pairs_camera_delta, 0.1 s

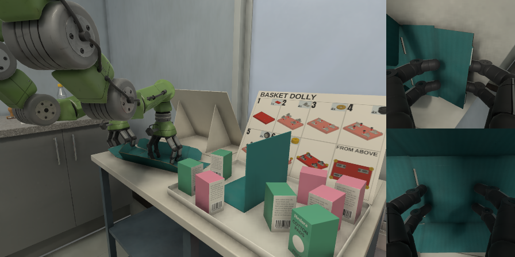R -110 114 855, 1 97 23, -87 -10 47, 73, tips 18 -44 146, 18 44 146, -18 44 146, -18 -42 146. L -308 95 968, 14 98 15, -86 4 52, 30, tips 19 23 131, 18 -23 130, -18 -23 130, -18 23 131. Base. Camera 320, -1 -97 -23

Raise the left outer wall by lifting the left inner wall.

R: position x=-2 y=+7 z=+0 rotation rx=-0.3 ry=-0.3 rz=+0.0 grip=+9 thumb thumb_x=+0 thumb_y=+0 thumb_z=+0 index index_x=+0 index_y=+9 index_z=+0 middle middle_x=+0 middle_y=-1 middle_z=+0 ring ring_x=+0 ring_y=-1 ring_z=+0 | L: position x=+13 y=-27 z=-13 rotation rx=-1.6 ry=+0.7 rz=-2.9 grip=-1 thumb thumb_x=+0 thumb_y=-1 thumb_z=+0 index index_x=+0 index_y=+0 index_z=+0 middle middle_x=+0 middle_y=+0 middle_z=+0 ring ring_x=+0 ring_y=+0 ring_z=+0 | base forward=+0 left=+0 turn_left=+0.0
